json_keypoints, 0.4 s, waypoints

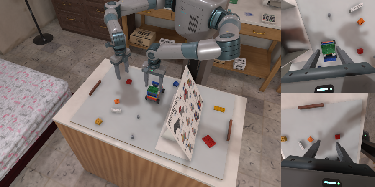R 665 -58 1006, 0 0 -100, -98 -19 0, 69. L 593 148 999, 0 0 -100, 42 -91 0, 73. Base. Camera 1184 730 1876, -43 -51 -75, -75 66 -2
{"right": {"points": [664.6, -57.9, 1126.4, 708.2, -49.3, 1006.4, 621.0, -66.1, 1006.4]}, "left": {"points": [593.5, 148.5, 1118.8, 612.6, 106.2, 998.8, 574.0, 190.4, 998.8]}, "base": [0.0, 0.0, 0.000]}

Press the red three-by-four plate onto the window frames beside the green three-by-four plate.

{"right": {"points": [664.0, -57.9, 1126.7, 707.7, -49.3, 1006.7, 620.5, -66.1, 1006.6]}, "left": {"points": [591.5, 168.0, 1227.4, 612.3, 116.7, 1107.6, 571.2, 218.7, 1107.2]}}
